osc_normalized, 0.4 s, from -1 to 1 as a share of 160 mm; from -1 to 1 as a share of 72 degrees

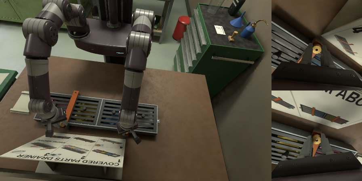R 564 -184 73, 0 0 -100, 48 -88 1, 27. L 568 160 74, 0 0 -100, 44 -90 0, 27. Base. Camera 770 166 812, -53 3 -85, -8 99 8

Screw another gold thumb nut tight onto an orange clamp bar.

[0.001, -0.001, 0.014, -0.005, 0.001, -0.103, 0.65, 0.001, -0.001, 0.005, 0.000, 0.000, -0.105, 0.61, 0.000, 0.000, 0.000]
